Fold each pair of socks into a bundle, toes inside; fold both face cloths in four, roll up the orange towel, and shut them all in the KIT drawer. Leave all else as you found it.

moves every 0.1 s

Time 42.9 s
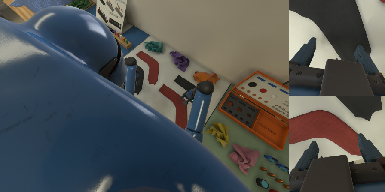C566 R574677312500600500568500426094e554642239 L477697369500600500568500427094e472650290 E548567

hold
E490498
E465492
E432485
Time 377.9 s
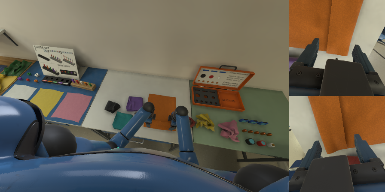C558 R550711315495600499517502598080e554652236 L510711321505600498483499402080e455652262 E510558

R494506495501499494500 L506506495503501505500
R496503498 L503503497
hold
hold
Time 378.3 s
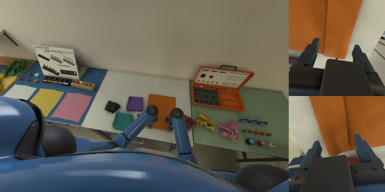C558 R548713314500600500517500599080e554652235 L511713320500600501482501402080e456652262 E510558

R500500500
hold
hold
R500502499 L500502500
R500505499 L500505500
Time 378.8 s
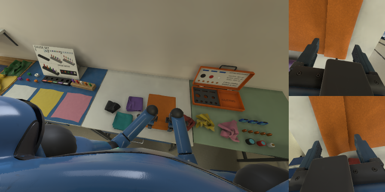C558 R548714314500600500517500599080e554652234 L511714320500600500482500402080e456652262 E510558

R500507500500501500500 L500507500
R500508500 L500508500500499500500
R499509500 L500509500
R499509500 L500509500
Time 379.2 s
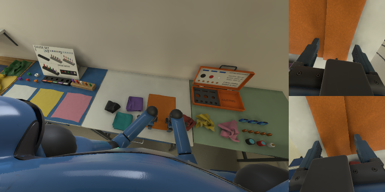C558 R548718314500600500517500598080e554652235 L511718320500600500483500401080e456651262 E510558

R500507500 L500507500
R500505499 L500505499499500500500
L500503500
R500501500
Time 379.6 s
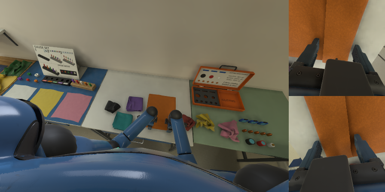C558 R548720314500600500517500598080e554652235 L511720320500600499483499401080e456651262 E510558

hold
hold
R500500500500500500497 L499500499500500500497
R500500499500500500492 L499500498500500500491
R500500498 L500500498
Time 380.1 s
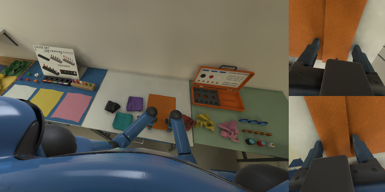C558 R548720314500600500517500598072e554652235 L511720319500600500483500401073e456651262 E510558

R499500497500500500490 L500500498500500500485
R499500497500500500490 L499500497
R500500497500500500495 L499500496500500500492
R500500497 L500500497
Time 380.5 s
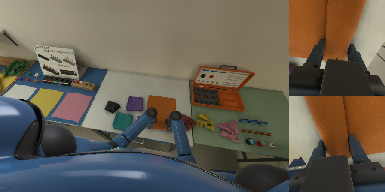C558 R548720312500600500517500598057e554652233 L511720318500600500483500402057e455652261 E510558

R499500497500500500493 L500500497500500500493
R499500497 L499500497
R500500497500500500494 L499500497500500500494
R500500497 L499500497
